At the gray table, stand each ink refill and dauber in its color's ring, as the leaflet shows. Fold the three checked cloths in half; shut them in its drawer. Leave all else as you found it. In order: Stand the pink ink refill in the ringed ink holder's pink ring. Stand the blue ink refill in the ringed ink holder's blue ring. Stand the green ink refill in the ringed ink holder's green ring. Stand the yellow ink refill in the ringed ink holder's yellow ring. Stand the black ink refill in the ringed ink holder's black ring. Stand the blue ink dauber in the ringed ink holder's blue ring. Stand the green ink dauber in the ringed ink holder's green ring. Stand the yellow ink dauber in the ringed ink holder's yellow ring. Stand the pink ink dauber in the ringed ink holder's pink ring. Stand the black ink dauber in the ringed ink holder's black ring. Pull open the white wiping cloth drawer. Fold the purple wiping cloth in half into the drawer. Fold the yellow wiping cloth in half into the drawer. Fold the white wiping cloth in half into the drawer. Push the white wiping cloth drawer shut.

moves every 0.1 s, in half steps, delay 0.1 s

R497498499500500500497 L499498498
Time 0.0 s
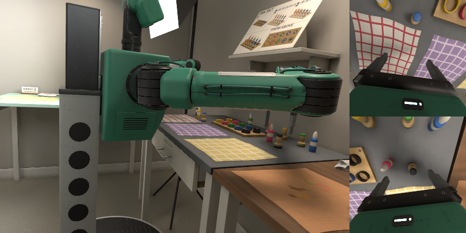C510 R608543472501600500542500409110e583501384 L523534575501600500543500409110e445493623

R495498504
R493498511500502500497
R489500521500504500497
R483500530500504500497
R482500537500504500497
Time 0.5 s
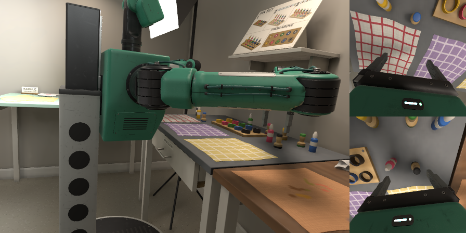C510 R607543476501600500540500408102e583501387 L523534575500600500543500409110e445493623

R483500541500504500497
R491506540500506500497
R505512535500506500497 L497498499
R516518526502506499497
R522518519502506499497
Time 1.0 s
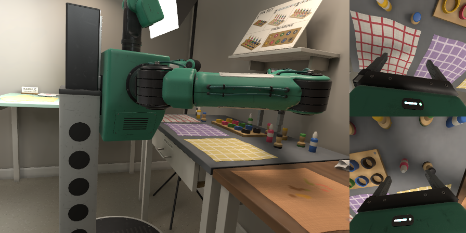C510 R606545486500600499536499407095e585502396 L523534575501600500543500409110e445493623

R519514512500504500497
R514510508500502500497
R506504504502500499497
R500500500502500499497
R499498498500500500497
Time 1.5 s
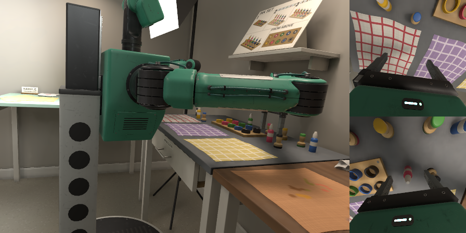C510 R610548489500600500533500406087e586504400 L523534575501600500543500409110e445493623

R499498498500500500497
R499498498500500500497
R499498498500500500497
R499498498500500500497
R497498499500500500497
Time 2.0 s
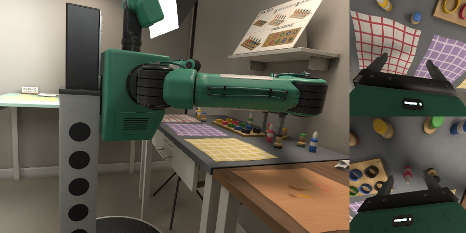C510 R610548489500600500533500406081e586504400 L523534575501600500543500410110e445493623

R497498499500500500497
R499498498500500500497
R499498498500500500497
R499500498500500500497
R497500499500500500497
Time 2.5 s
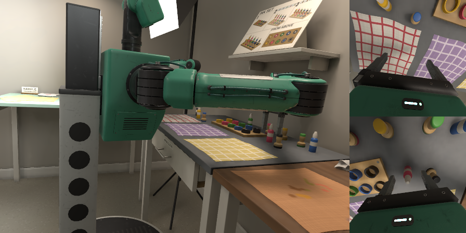C510 R610548489500600500533500406072e586504400 L523534575501600500543500409110e445493623

R499498498500500500497
R499498498502500499497
R499500498502500499483
R499504498
R499508498500500500495e500496506
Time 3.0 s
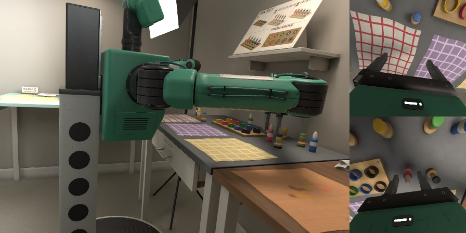C510 R610548489500600500533500406052e586504400 L523534575501600500543500409110e445493623

R499512498e501500504 Le504498499
R499514498500500500495
R501512497
R499516496
R499510498
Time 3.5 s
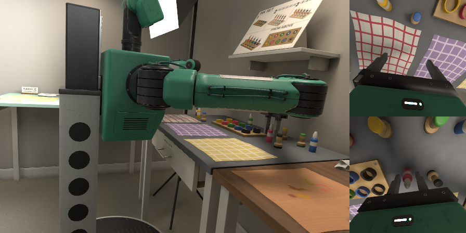C510 R610552489500600500533500406042e586505400 L523534575500600500543500409110e445492623

R499506498
hold
R499498498500502500497
hold
hold
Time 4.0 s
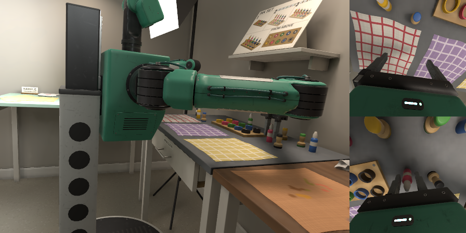C510 R610554489500600500533500405039e586506400 L523534575501600500543500409110e445492623

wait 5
R497498497
hold
hold
R499498498
R499498498500500500497
hold
R499498498499500498497
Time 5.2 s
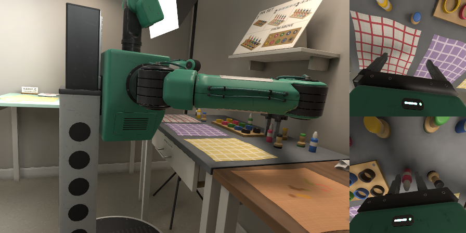C510 R610554489500600500533500405038e586506399 L523534575501600500543500409110e445492623

R499498498499500498497
R497498499500500500497
R497498499500500500497
R499498498500500500497
R499498498500498500497
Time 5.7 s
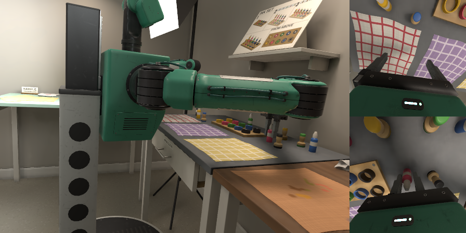C510 R610554489500600500532500405030e586506400 L523534575501600500543500409110e445492623

R497498499500500500497
R497498499500500500497
R499498498502500499497
R499498498502500499497
R499498498500500500500
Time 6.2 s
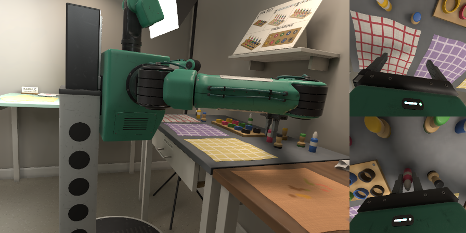C510 R610553489500600500533500406024e586506399 L523534575501600500543500409110e445492623

R497498499500500500497
hold
R499498498
hold
hold
R498484501
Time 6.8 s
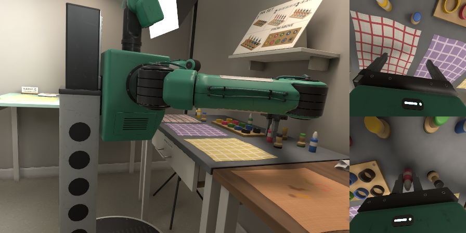C510 R610553489500600500533500406024e586506399 L523534575501600500543500409110e445492623

R498466505
R494448513
R492442524
R487454544
R479472564e501478564
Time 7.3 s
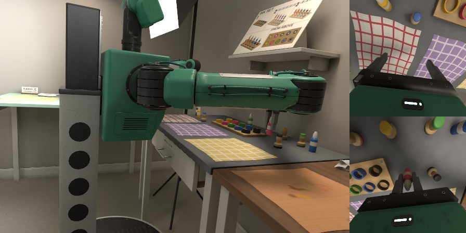C510 R610546491500600500533500406024e586502403 L523534575500600500543500409110e445492623

R474490574
R475496576
R475498576
R475498576500500500500
R474498574
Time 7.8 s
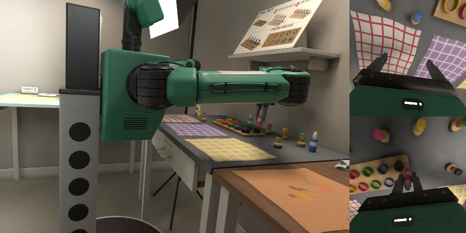C510 R604541511500600500533500405024e586499421 L523534575500600500543500409110e445492623

R474498574
R475498576e480496576
R475500576e476492578
R475498576
R474498574
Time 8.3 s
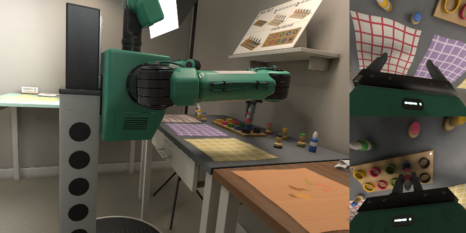C510 R598541530500600499533499406024e581498442 L523534575500600500543500409110e445492623

R474498574
R476500573
R478500566
R479498557
R485498540
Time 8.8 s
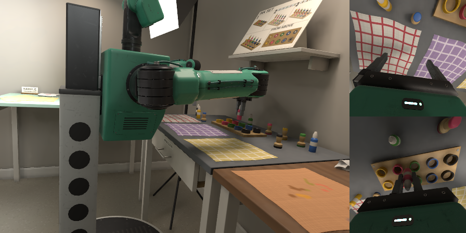C510 R592541551500600499533499406024e572497463 L523534575500600500543500409110e445492623

R490498525
R495498510
hold
hold
hold
hold
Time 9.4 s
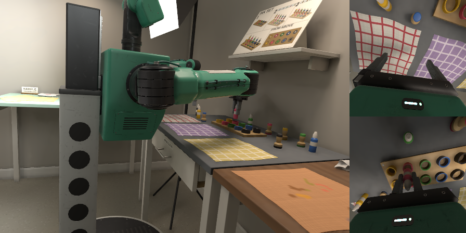C510 R590541559500600500533500406024e567497470 L523534575501600500543500409110e445492623

hold
R500496496
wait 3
R499500498
R499502498
R501506497
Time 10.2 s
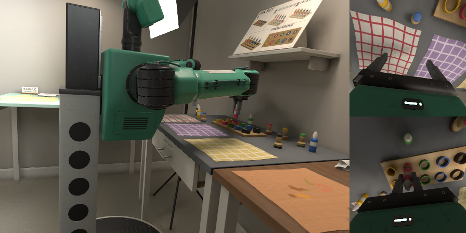C510 R590541559500600500533500406024e567497470 L523534575501600500543500409110e445492623

R500508496
R500510496e498500505
R500508496
R501508497
R499510498
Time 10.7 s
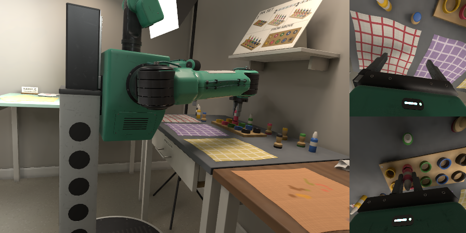C510 R591544559500600500533500406024e567498470 L523534575501600500543500409110e445492623

R499510496
R499508496
R499508496
R499510496
R499510496
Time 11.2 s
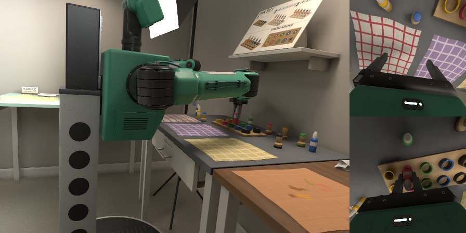C510 R591547559500600500533500406024e568499469 L523534575501600500543500409110e445492623

R499510498
R499510498
R499510496
R499506496
R499498496
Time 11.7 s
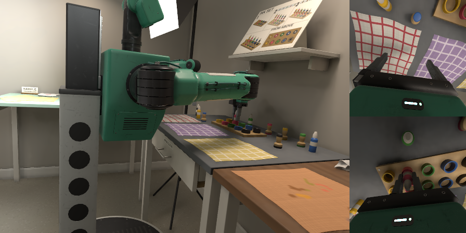C510 R591550559500600500533500406024e568501469 L523534575501600500543500409110e445492623

hold
hold
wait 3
R499498498500500500522
hold
hold
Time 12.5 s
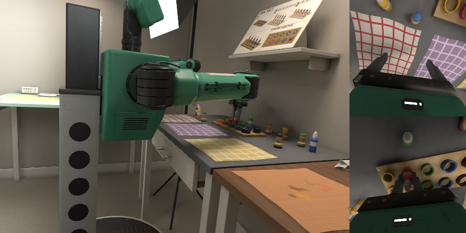C510 R591550559500600500533500406028e568501469 L523534575501600500543500409110e445492623

hold
hold
hold
R486488492
R475476486
R465464475
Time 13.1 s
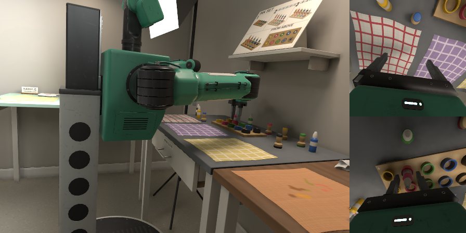C510 R589549559500600500533500406046e568501469 L523534575501600500543500409110e445492623

R465460464
R490470446
R519486431
R536496425e535500433
R539498423501498502503e532500432
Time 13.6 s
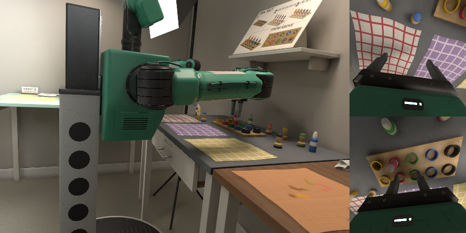C510 R587542546500600500533500406046e575499456 L523534575501600500543500409110e445492623

R537496424e528504434
R537498424e525506435
R538498426e521506436
R539498423e518504435
R539498423e515502439
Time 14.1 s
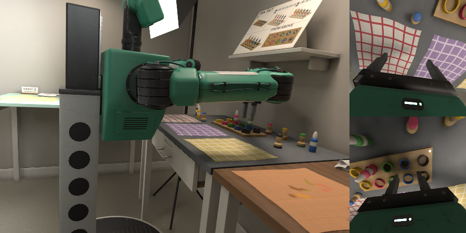C510 R597542526500600500534500406049e583499437 L523534575501600500543500410110e445492623

R538496426500500500503
R538496426
R539498423
R539498423
R538498426
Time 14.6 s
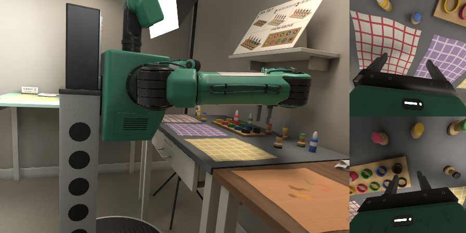C510 R608542506500600500534500406052e586500418 L523534575501600500543500409110e445493623

R538498426e500498444
R537498424
R537496424
R538498426500500500503
R538498426
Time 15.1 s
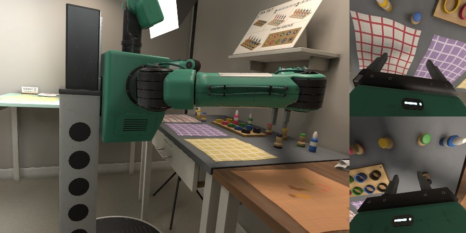C510 R618542486500600500534500406054e586501401 L523534575501600500543500409110e445493623

R538498426e492498452
R538498426
R541498427
R545504434
R552510446
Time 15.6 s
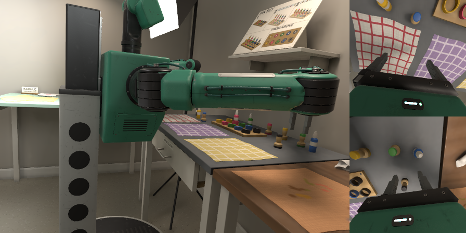C510 R629542466500600500534500406055e584501388 L523534575501600500543500409110e445493623

R552518474
R549524499
R538522509
R524514508e505500526
R510504505
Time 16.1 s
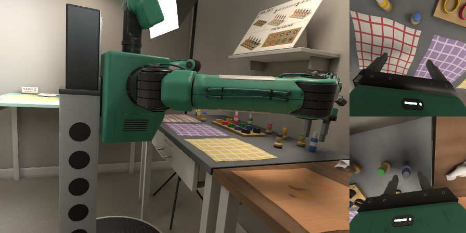C510 R641547462499600500534500406055e584504389 L523534575500600500543500409110e445493623

hold
hold
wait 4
R498498501
hold
hold
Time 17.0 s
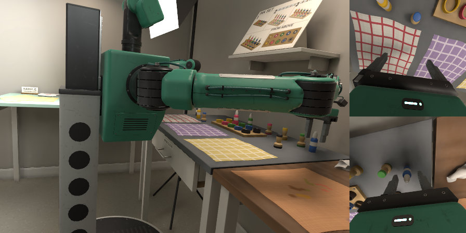C510 R642548463500600500534500406055e585503391 L523534575500600500543500409110e445493623

R497498499
hold
R497500499500500500497
R499506498
R500512500500500500493
R500514500
R500516500502500499494
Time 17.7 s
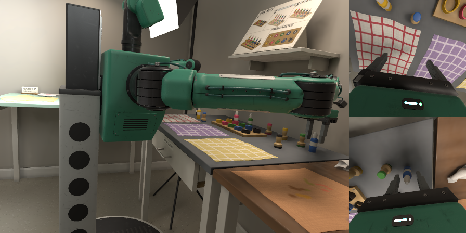C510 R642549463500600500534500406046e585504391 L523534575501600500543500409110e445493623

R499516498
R499514498500502500497
R498510501
R498506501
hold
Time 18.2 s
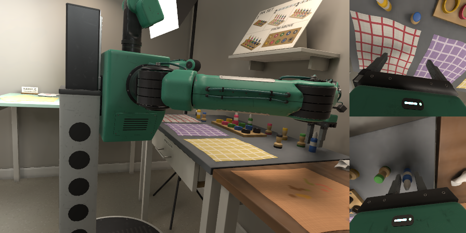C510 R643553463500600500533500406037e585506391 L523534575500600500543500409110e445493623

hold
hold
R499498498500500500497
hold
R498498501500500500497
hold
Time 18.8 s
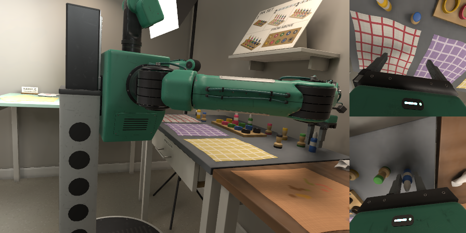C510 R643554463500600500533500406034e585506391 L523534575500600500543500409110e445493623

R497498499499500498497
hold
R499498498500500500497
hold
R497498499500500500497
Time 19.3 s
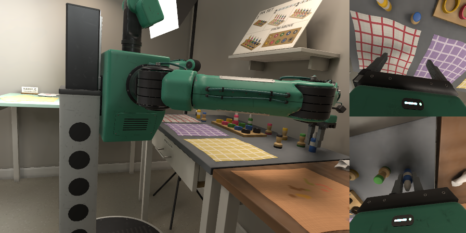C510 R643554463500600500533500406025e585506391 L523534575501600500543500409110e445493623

R497498499
R499498498502500499497
hold
R497498499500500500500
hold
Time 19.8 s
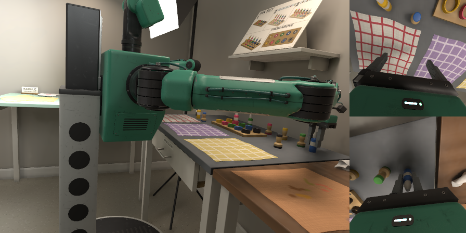C510 R643554463500600501533501406024e585506391 L523534575500600500543500409110e445493623

hold
hold
R495484498
R489468498
R475454503
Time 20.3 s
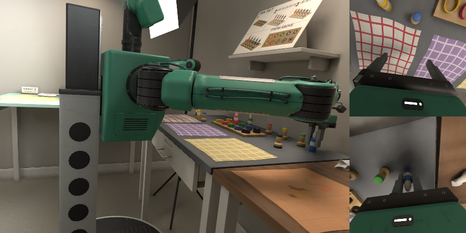C510 R642553463500600500533500406024e585506391 L523534575500600500543500409110e445493623

R463452514
R450458527e500478504
R445468542
R447478552
R452486561
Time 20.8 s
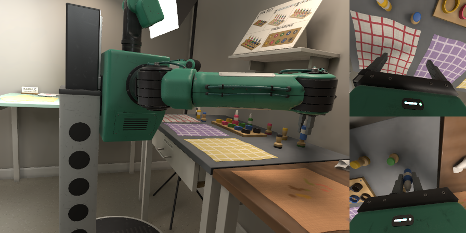C510 R632542469501600500533500406024e584501390 L523534575500600500543500409110e445493623

R456492566
R460496569
R462498570
R464498569e503494559
R464500569e502492561
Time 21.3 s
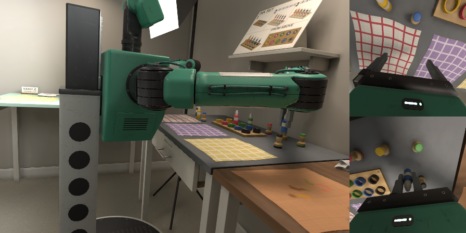C510 R621541487500600500533500406024e586501402 L523534575500600500543500409110e445493623

R463498567
R463498567500498500500
R465500567
R464500569
R464498569
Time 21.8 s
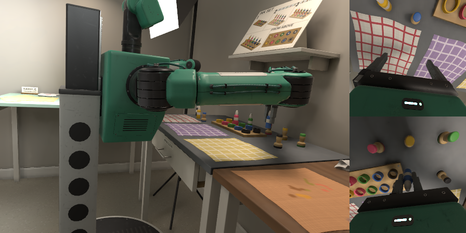C510 R612541506500600500533500406024e586499418 L523534575501600500543500409110e445493623

R464498569e489492568
R465498567
R467498560
R472500551
R480498538
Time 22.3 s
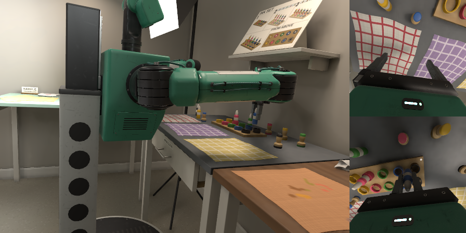C510 R604541525500600500533500406024e583498435 L523534575500600500543500409110e445492623

R485498523
R493498509
hold
hold
hold
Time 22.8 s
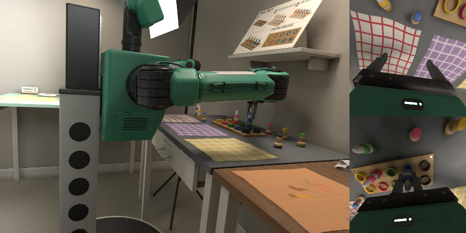C510 R601541531500600500533500406024e582499441 L523534575501600500543500409110e445492623

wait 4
R499500496
R500502496
R501506497
R499508498
R497510499
R499510498
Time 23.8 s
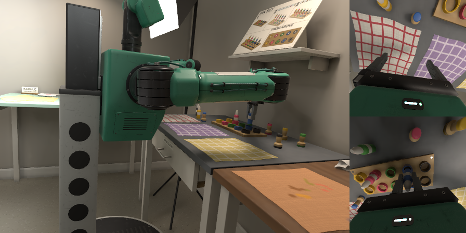C510 R601542531500600500533500406024e582499441 L523534575501600500543500409110e445492623

R499510496
R499510496
R499510498
R499510498
R499508498
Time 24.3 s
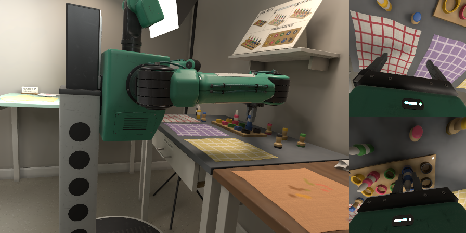C510 R601546531500600500533500406024e582501441 L523534575501600500543500409110e445492623

R499508496
R499510496
R499510496
R499510498
R499510498
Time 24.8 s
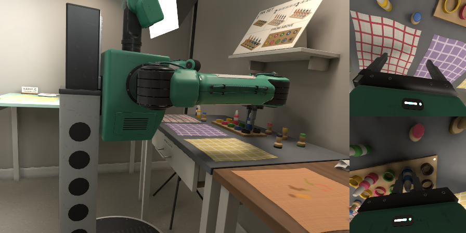C510 R601549531500600500533500406024e582503440 L523534575501600500543500409110e445492623

R499508498
R499506498
R499498498
hold
hold
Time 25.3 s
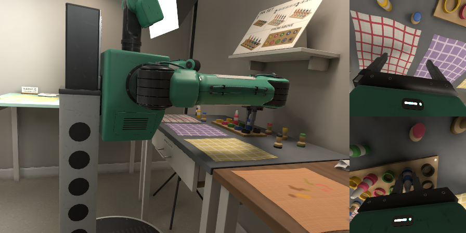C510 R601550531500600500533500406024e582504440 L523534575501600500543500409110e445492623

hold
hold
hold
R499498496500500500522
hold
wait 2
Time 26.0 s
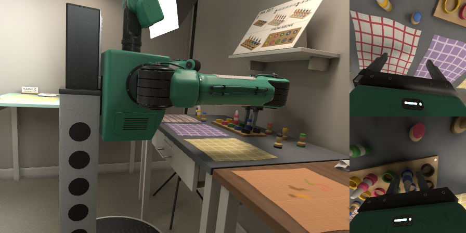C510 R601550531500600500533500406046e582504440 L523534575501600500543500409110e445492623

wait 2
R487488494
R477478490
R468464482
R466458472
R494466457
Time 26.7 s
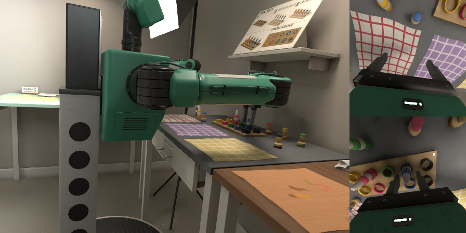C510 R597546529500600500533500406046e583502438 L523534575501600500543500409110e445492623

R526482443500500500503
R544494436
R549496437e509496450
R549496439
R549494439
